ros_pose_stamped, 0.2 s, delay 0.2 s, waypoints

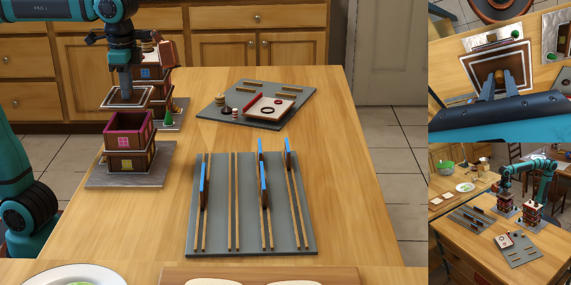R 464 -21 1069, -1 1 -100, -22 98 1, 21. Base. Camera 1120 -1228 1597, -30 84 -45, 95 31 -5
pose: {position: {x: 0.4641, y: -0.0210, z: 1.0685}, orientation: {x: 0.110, y: -0.994, z: -0.006, w: 0.005}}
gripper: {position: 0.0210}
base: {forward: 0.0000, left: 0.0000, turn_left: 0.000}

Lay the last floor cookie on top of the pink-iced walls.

pose: {position: {x: 0.4620, y: -0.0325, z: 1.0335}, orientation: {x: 0.114, y: -0.993, z: -0.002, w: 0.006}}
gripper: {position: 0.0199}
base: {forward: 0.0005, left: -0.0006, turn_left: 0.000}
